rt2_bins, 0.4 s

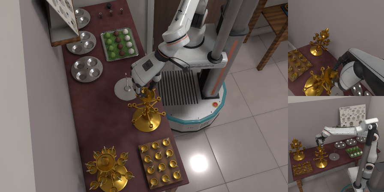R 364 493 309, 0 1 -100, 92 40 0, 11, tips 12 42 176, 29 85 178, 10 63 99, -14 59 87, -31 57 79. Base. Camera 413 1077 1358, -3 -47 -88, -100 7 0

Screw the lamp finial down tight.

0 128 128 128 128 128 128 230 129 119 129 125 137 130 128 128 128 128 128 128 128 128 128 128 128 128
